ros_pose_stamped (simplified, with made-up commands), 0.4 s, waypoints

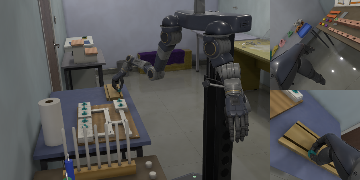R 270 -668 44, 0 0 -100, 97 -25 0, 6, tips 15 34 124, 24 56 125, 7 55 125, -10 40 59, -21 39 54. L 268 537 216, 0 0 -100, -50 -87 0, 96, tips 15 12 123, 21 -106 124, 4 -106 125, -13 -107 122, -28 -104 102. Base. Camera 1021 1361 772, -38 -87 -33, -91 42 -6
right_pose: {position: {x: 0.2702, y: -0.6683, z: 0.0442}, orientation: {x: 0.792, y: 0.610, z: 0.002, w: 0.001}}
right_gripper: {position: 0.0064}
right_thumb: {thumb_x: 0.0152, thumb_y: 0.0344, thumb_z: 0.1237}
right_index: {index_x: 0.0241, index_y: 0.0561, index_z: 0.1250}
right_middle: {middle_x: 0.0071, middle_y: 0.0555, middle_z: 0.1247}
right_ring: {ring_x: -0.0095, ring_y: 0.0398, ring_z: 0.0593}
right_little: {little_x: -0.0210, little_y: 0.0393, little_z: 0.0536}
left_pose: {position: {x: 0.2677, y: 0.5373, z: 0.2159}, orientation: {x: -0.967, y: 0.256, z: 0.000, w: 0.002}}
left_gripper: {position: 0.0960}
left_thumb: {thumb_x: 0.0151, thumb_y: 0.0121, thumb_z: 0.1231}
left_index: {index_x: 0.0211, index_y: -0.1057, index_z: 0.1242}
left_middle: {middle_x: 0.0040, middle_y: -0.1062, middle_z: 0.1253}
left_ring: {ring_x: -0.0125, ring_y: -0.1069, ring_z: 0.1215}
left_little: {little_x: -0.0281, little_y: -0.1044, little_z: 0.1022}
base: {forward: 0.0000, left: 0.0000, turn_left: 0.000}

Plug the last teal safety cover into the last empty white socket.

right_pose: {position: {x: 0.2860, y: -0.6463, z: 0.0903}, orientation: {x: 0.792, y: 0.610, z: 0.001, w: 0.002}}
right_gripper: {position: 0.0002}
right_thumb: {thumb_x: 0.0162, thumb_y: 0.0491, thumb_z: 0.1187}
right_index: {index_x: 0.0218, index_y: 0.0495, index_z: 0.1224}
right_middle: {middle_x: 0.0061, middle_y: 0.0478, middle_z: 0.1210}
right_ring: {ring_x: -0.0105, ring_y: 0.0416, ring_z: 0.0560}
right_little: {little_x: -0.0205, little_y: 0.0395, little_z: 0.0529}
left_pose: {position: {x: 0.2677, y: 0.5370, z: 0.2161}, orientation: {x: -0.967, y: 0.257, z: -0.001, w: 0.002}}
base: {forward: 0.0000, left: -0.0002, turn_left: 0.000}
